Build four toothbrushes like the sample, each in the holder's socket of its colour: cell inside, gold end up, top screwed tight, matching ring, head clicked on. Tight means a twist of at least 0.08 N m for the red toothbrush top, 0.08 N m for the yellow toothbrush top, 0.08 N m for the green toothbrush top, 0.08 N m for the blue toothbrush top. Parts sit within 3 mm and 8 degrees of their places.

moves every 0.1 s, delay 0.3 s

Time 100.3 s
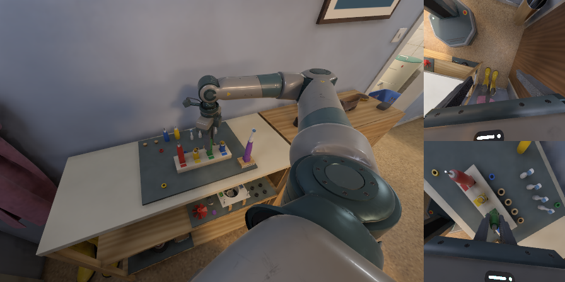C544 R497626372500600500559500581025e582557372 L341586220500600500428500430128e371503141 E456544

R501500499500570500500
R501500499500570500500
R501500499500570500500e498499501
R501500499500569500500
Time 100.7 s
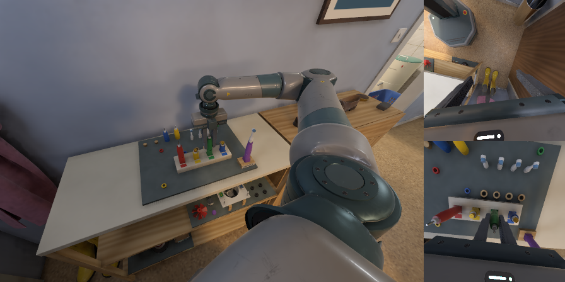C544 R497626372500600500599500511025e582557372 L341586220500600500428500430128e371503141 E456544

R501500499500562501500
R501500499500551501510
R501500499500532500509
hold
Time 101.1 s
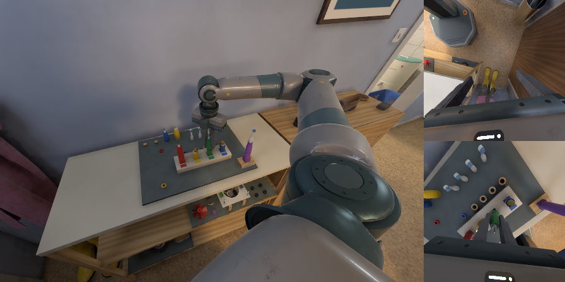C544 R497626372500600500576500435025e582557372 L341586220500600500428500430128e371503141 E456544

R500499500500505500500
R500499500500499500500
R501499500500486500500
R501499499500470500500
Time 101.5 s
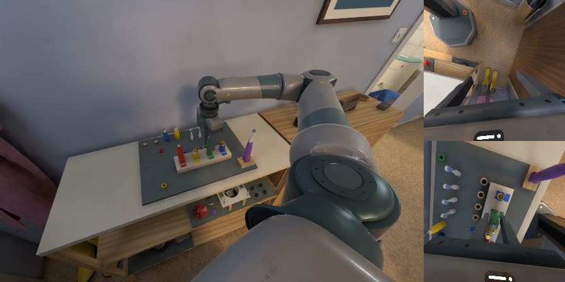C544 R497627372500600500547500412034e582558372 L341586220500600500428500430128e371503141 E456544

R501499499500452500500
R501499499500440500500e498497501
R501499500500433500500
R501499500500431500500
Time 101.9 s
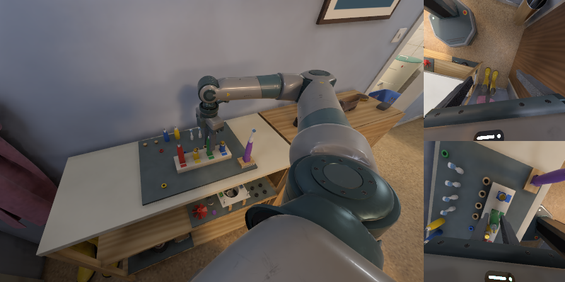C544 R497626372500600500564500423034e582558372 L341586220500600500428500430128e371503141 E456544

R500499499500430500500
R500500499500430500500
R500500499500430500500
R501499499500430500500e500498500
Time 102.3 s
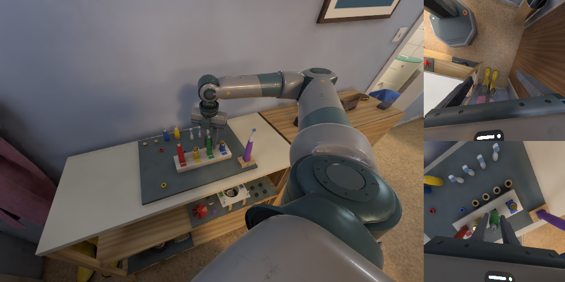C544 R497625372500600500600500490034e582556372 L341585220500600500428500430128e372503141 E456544

R501499499500430500500
R501499499500430500500
R501500500500430500500
R501499500500430500500
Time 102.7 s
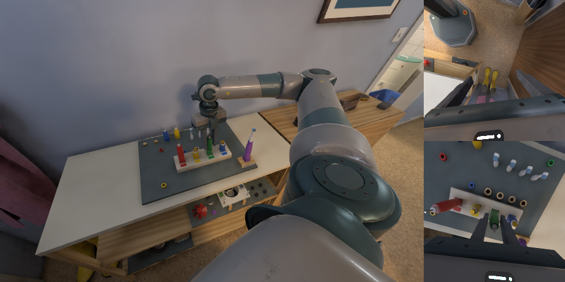C544 R497626372500600500574500567034e582557372 L341586220500600500428500430128e371503141 E456544

R501499500500430500500e499497501
R501499499500430500500
R501499499500430500500
R500499499500430500500
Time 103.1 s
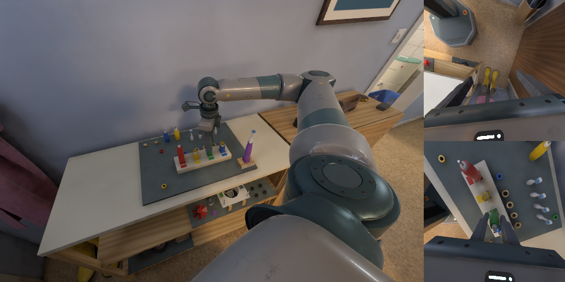C544 R497627372500600500500500600034e582558372 L341587220500600500428500430128e371504141 E456544

R500499500500430500500
R500500500500430500500e498499501
R501499499500430500500
R501499499500430500500
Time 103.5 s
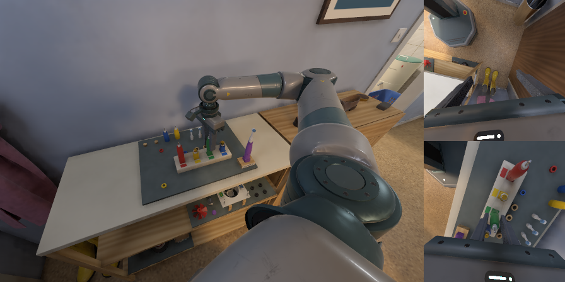C544 R497626372500600500426500567034e582557372 L341586220500600500428500430128e371503141 E456544

R501499499500430500500
R501499499500430500500e497497501
R501500499500430500500
R500499500500432500500
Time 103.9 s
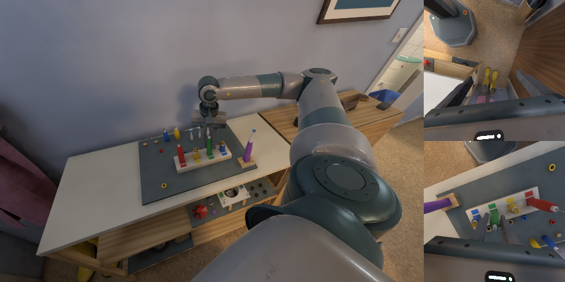C544 R497626372500600500400500491034e582557372 L341586220500600500428500430128e371503141 E456544

R501500499500439500500
R501499499500450500500
R501499499501468500500
R501499500501484500500
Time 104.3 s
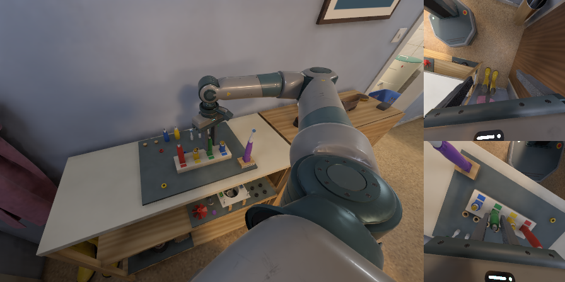C544 R497626372500600500439500421034e582556372 L341586220500600500428500430128e371503141 E456544

hold
R501499500500499500466
R500499499
hold
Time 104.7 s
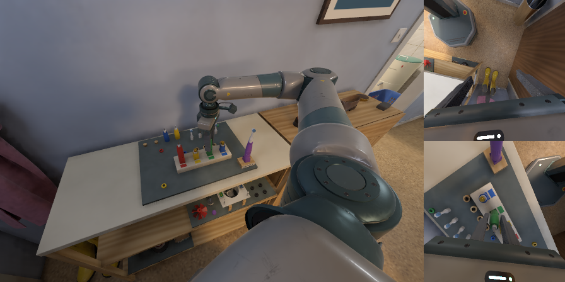C544 R497626372500600500472500404034e582556372 L341586220500600500428500430128e371503141 E456544

hold
hold
hold
hold
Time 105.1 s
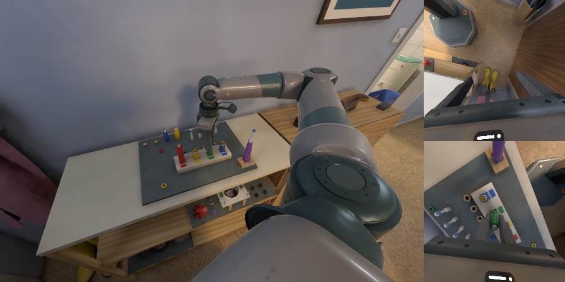C544 R497626372500600500472500404025e582556372 L341586220500600500428500430128e371503141 E456544

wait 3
R500499499500515500500
R500499499500530500500
R500499499500549500500e499499501
R500499499500560501500
R500499499500567501500
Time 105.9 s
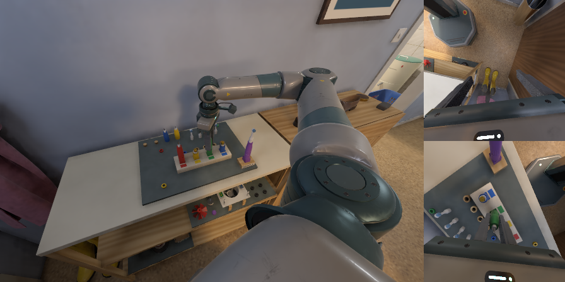C544 R497627372500600500459501409025e582556372 L341586220500600500428500430128e371503141 E456544

R500499499500569501500
R500499499500570501500
R500499499500570501500e501500500
R501500499500570501500
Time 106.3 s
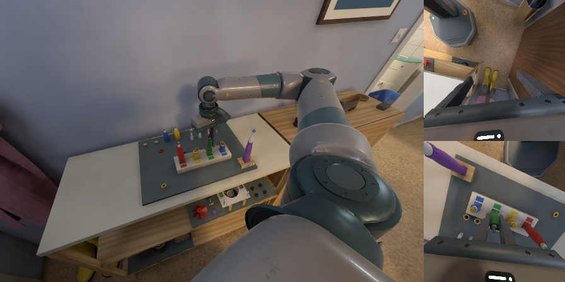C544 R497627372500600500408501461025e582557372 L341587220500600500428500430128e371503141 E456544

R501499500500570501500
R501499500500570501500
R501499500500570501500e500499500
R500499500500570500500
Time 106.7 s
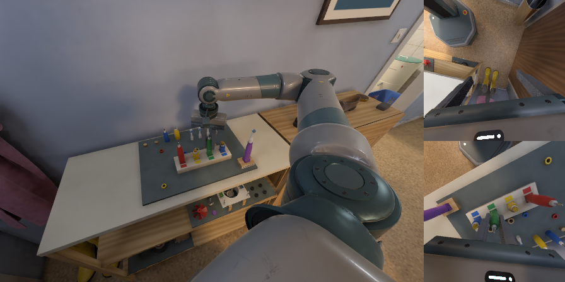C544 R497627372500600500409500542025e582557372 L341587220500600500428500430128e371503141 E456544

R500499500500570500500
R501499499500570500500
R501499499501570500500
R501499499501570500500e499499501
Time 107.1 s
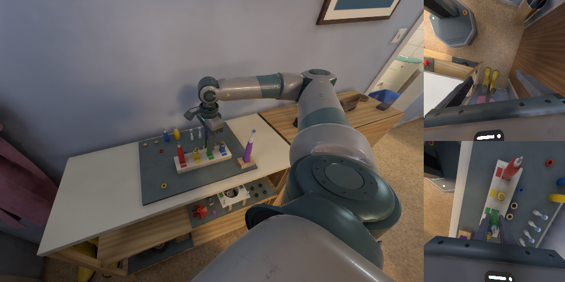C544 R497627372500600500470501595025e582557372 L341587220500600500428500430128e371503141 E456544

R501500499500570500500
R501500499500570500500
R501499499500570500500
R501499499500570500500
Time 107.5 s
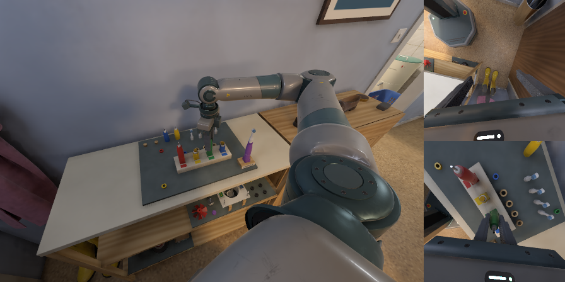C544 R497626372500600500550500587025e582557372 L341586220500600500428500430128e371503141 E456544

R501499499500570500500e497499501
R501499499499570500500
R501499499499570500500
R501499499499570500500
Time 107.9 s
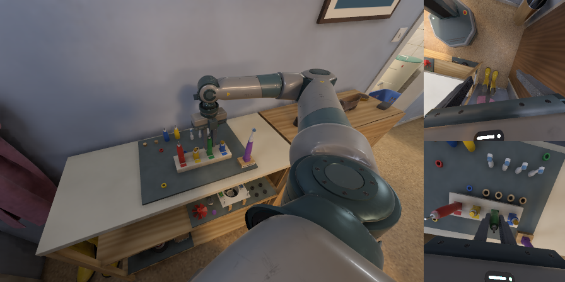C544 R497626372500600500598500521025e582557372 L341586220500600500428500430128e372503141 E456544

R501499499500569500500
R501499499500561500500
R501499499500551500510e497499501
R501499499500532500509
